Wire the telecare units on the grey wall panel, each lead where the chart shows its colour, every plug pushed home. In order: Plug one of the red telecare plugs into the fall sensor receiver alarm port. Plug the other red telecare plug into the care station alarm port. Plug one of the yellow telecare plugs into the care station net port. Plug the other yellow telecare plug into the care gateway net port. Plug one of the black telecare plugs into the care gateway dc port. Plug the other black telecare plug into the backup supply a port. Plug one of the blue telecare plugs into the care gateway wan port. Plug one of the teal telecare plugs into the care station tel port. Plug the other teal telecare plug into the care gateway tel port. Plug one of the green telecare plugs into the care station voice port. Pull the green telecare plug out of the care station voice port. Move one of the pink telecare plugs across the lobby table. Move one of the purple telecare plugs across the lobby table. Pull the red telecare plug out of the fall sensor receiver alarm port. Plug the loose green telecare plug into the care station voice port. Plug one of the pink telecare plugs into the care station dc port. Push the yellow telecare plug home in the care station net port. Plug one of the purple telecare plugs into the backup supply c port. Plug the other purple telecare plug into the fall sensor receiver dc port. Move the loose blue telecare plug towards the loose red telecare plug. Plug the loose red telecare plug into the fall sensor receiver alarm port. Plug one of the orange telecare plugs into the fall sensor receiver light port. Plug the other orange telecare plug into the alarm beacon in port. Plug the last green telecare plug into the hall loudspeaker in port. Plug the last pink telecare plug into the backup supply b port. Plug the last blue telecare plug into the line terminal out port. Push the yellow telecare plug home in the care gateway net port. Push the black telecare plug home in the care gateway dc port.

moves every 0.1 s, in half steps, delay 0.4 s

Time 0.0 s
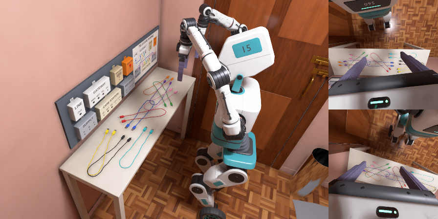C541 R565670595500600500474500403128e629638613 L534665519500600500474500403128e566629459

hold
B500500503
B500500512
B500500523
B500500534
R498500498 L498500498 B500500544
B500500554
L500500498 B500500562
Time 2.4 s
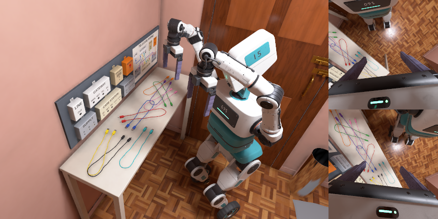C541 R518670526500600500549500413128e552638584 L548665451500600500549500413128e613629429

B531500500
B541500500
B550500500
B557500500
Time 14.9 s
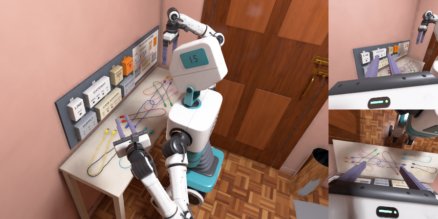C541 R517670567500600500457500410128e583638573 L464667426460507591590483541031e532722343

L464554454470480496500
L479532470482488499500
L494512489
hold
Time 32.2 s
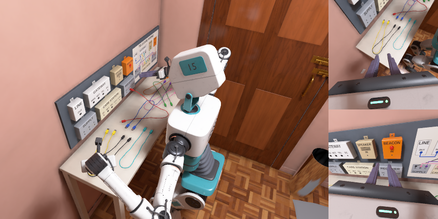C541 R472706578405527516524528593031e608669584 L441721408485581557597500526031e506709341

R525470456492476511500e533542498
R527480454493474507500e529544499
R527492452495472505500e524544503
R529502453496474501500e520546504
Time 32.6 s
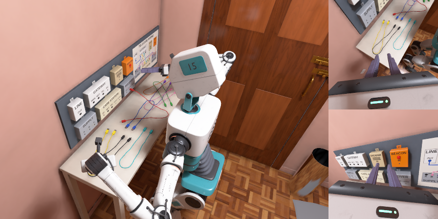C541 R475694571401512499503537593031e616676583 L441721408485581557597500526031e506709341

R531514453497474493500e517546505
R533526455500476490500e511546504
R532538459503478486500e507546505
R529546465503478482500e502546511
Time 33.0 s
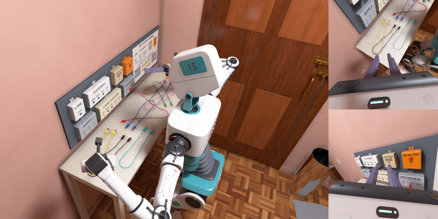C541 R480691562402507481485541590031e621683583 L441721408485581557597500526031e506709341

R528554473506482479500e496542511
R526560481509486475500e496536511
R524564490511492474500e488536512
R520568502513496472500e485536515
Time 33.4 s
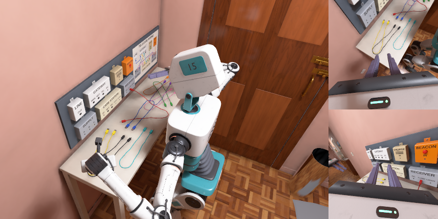C541 R487696552408513463472543586031e624694584 L441721408485581557597500526031e506709341

R518568512513500472500e483530515
R516564521515504472500e483524515
R513560529517508473500
R511556537517512475500
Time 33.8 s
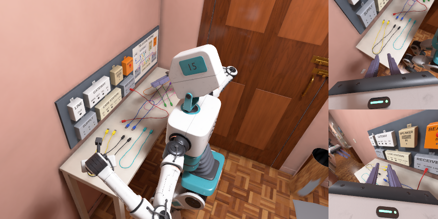C541 R493709548416531455471543585031e623703586 L441721408485581557597500526031e506709341

R509550547519516475500
R508542552519518477500
R508534556518522481500
R507528558519524483500
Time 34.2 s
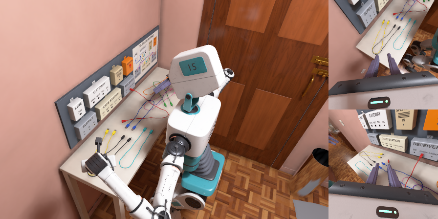C541 R497725553425555464483537591031e619707589 L441721408485581557597500526031e506709341

R508520556519524485500
R507514558516524489500 L500500500
R508508556516524491500
R508502552516522493500
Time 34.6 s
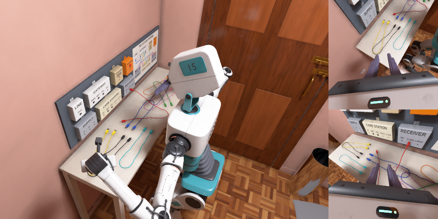C541 R498733563430569481500527596031e617706591 L441721408485581557597500526031e506709341

R507498548513522494500
R506496544511520496500
R507496538511516498500
R506494532508514500500
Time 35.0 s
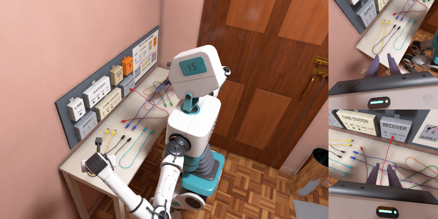C541 R500737577436577505522512597031e613706593 L441721408485581557597500526031e506709341

R506494523506512499500
R503496519506510499500
R502498511
R501498504502502500500
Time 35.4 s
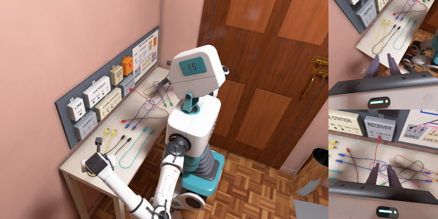C541 R502736587440577520535503593031e611706594 L441721408485581557597500526031e506709341

hold
hold
R476506487500492500500
R450514476502486502500
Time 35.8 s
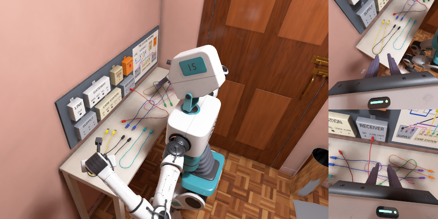C541 R503735590441577526541500591031e610706594 L441721408485581557597500526031e506709341

R424516480501484504500
R409516485501482504500
R414518471501478506500
R428522452500474508500
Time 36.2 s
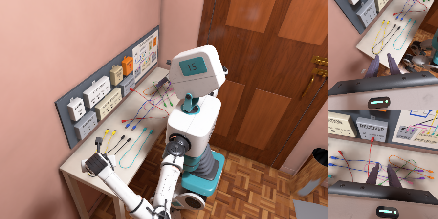C541 R501735589440576525539500592031e609706595 L441721408485581557597500526031e506709341

R441524434502472509500
R450526421502470509500
R454526418500468510500
R454526418500466510500e463514503
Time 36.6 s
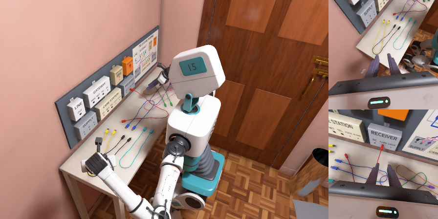C541 R481740582434574515523500597031e590710602 L441721408485581557597500526031e506709341

R455528416499466508500
R454526418499468508500
R456528418498468510500
R458526419496468509500
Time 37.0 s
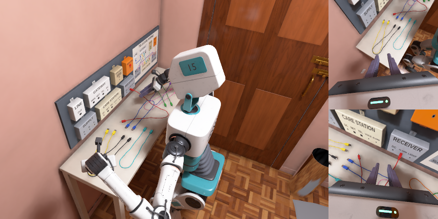C541 R469746566428569500500500600031e580714603 L441721408485581557597500526031e506709341

R467524427497472507500
R477520441499478506500
R488510465499486504500
hold
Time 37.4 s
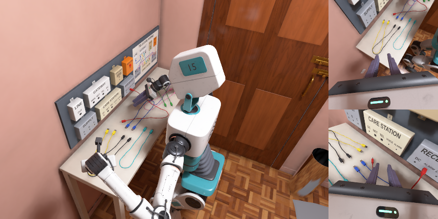C541 R460751549426565483478500597031e572718603 L441721408485581557597500526031e506709341

hold
hold
hold
R485510493
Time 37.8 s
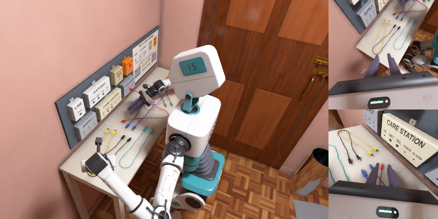C541 R455755537428562470461500592031e564723601 L441721408485581557597500526031e506709341

R470522488498502500500
R460538484e461520489
R459552482500504500500e456524484
R470556488
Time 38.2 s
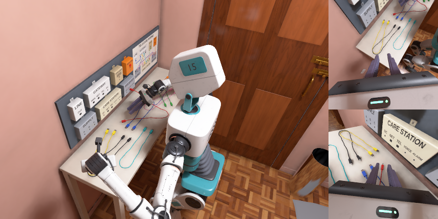C541 R454756536427562469461500592031e563724601 L441721408485581557597500526031e506709341

R487556495
R496542499
R500524498
R500510500
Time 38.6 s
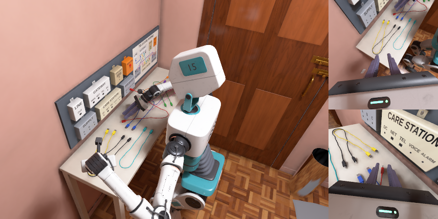C541 R446766533427562470463501593031e555729598 L441721408485581557597500526031e506709341

hold
hold
R500500500500500500469
hold
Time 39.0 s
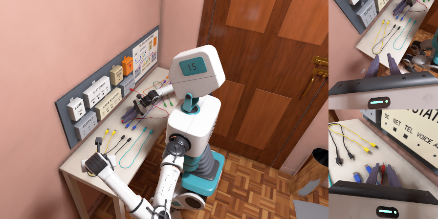C541 R445773532427562471463501593031e555732597 L441721408485581557597500526031e506709341

hold
hold
hold
hold
hold
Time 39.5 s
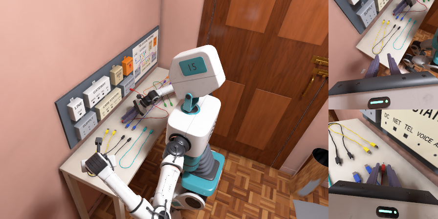C541 R445773533427562471463501593018e555732597 L441721408485581557597500526031e506709341

hold
R500488500
R500474500
R501456504500504500500
R504448509500508500500
R508452514500518500500
R510462522500528500500
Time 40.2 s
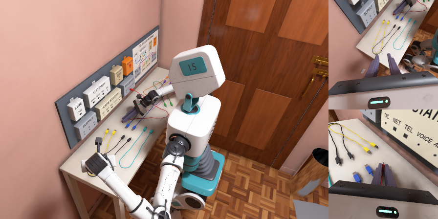C541 R445772533427562471463501593012e555732597 L441721408485581557597500526031e506709341

R511466527500534500500
R514470531502538500500e484492497
R514472531502538500500
R514474531500538498500
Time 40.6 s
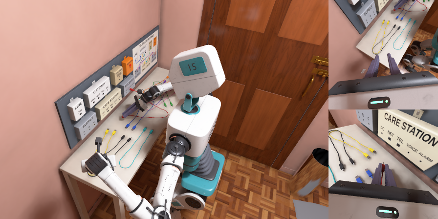C541 R446762534425562476470501595012e555729598 L441721408485581557597500526031e506709341

R514474531500538498500
R514474531500538500500
R514476531500538500500
R510478530500536498500
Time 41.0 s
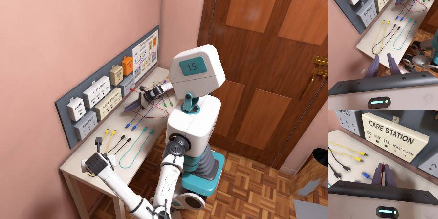C541 R449755541421561498497500600012e552728597 L441721408485581557597500526031e506709341

R494482529502528498500
R478490528502520500500
R469498525500510500500
R468502518
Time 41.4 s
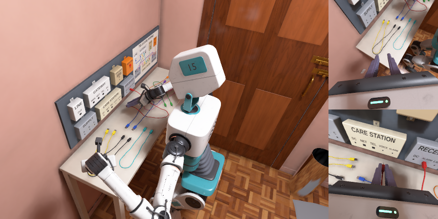C541 R453749548424562520526501597012e544727595 L441721408485581557597500526031e506709341

R480502508
hold
hold
hold
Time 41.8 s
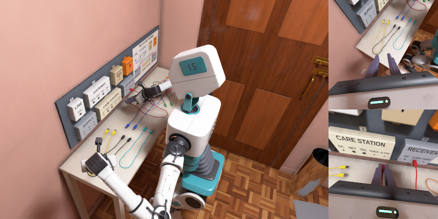C541 R448747555429562532541500591012e538726592 L441721408485581557597500526031e506709341

hold
hold
hold
hold
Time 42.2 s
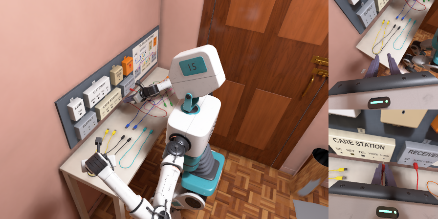C541 R446747555428562532541500591012e538726592 L441721408485581557597500526031e506709341

R489500506
R480500510502502500500
R482498509
R487498504
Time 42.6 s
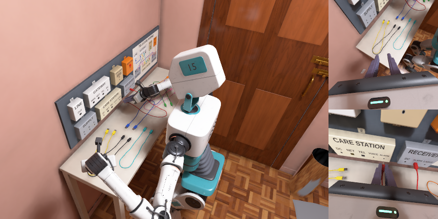C541 R446747555428562532541500591012e538726592 L441721408485581557597500526031e506709341

R489500504
R491500504
R491500504
R491500504
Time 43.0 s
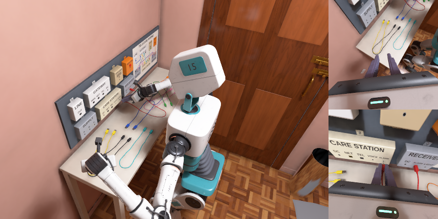C541 R443747557429562533542500591012e536726591 L441721408485581557597500526031e506709341

hold
hold
hold
R489500506e498490502
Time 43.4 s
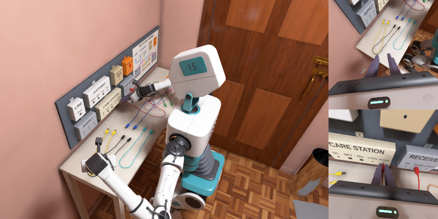C541 R441747557428562533541500591012e536726591 L441721408485581557597500526031e506709341

R482500509e498492502
R477500512500500502500
R475500514
R475500514
